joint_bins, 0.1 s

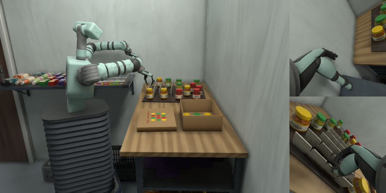R joints 106 7 -81 63 98 -117 147, 558 102 84, 3 -2 -100, 86 -50 4, 22, tips 12 22 104, 18 56 105, 4 57 105. L joints 94 96 -76 104 99 -79 77, 544 415 193, 0 0 -100, -94 -33 0, 81, tips 13 10 103, 18 -89 104, 3 -90 105. Torso joints 210. Base. Camera -49 -1532 546, 31 90 -31, 94 -34 -4

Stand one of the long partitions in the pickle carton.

126 126 127 126 125 131 127 52 128 132 128 128 124 128 128 125 128 128 128 128 128 128 128 128 255 128 128 128 128 128 128 128 128 128 128 128 128 128
